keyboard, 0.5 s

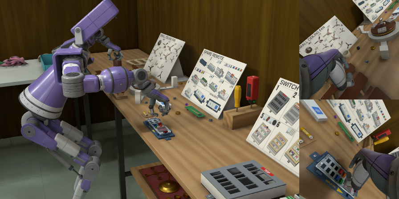R 31 638 1541, 2 96 -29, 92 10 38, 7, tips 18 31 106, 18 63 108, 7 44 73, -10 40 66. L -247 568 2389, 0 100 0, -100 0 1, 7, tips 17 -31 106, 18 -63 108, 6 -43 74, -10 -41 66. Base. Camera 696, -1 34 94, 100 3 0

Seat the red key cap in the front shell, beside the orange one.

R> d14 f4 s67 i16 e2 j1
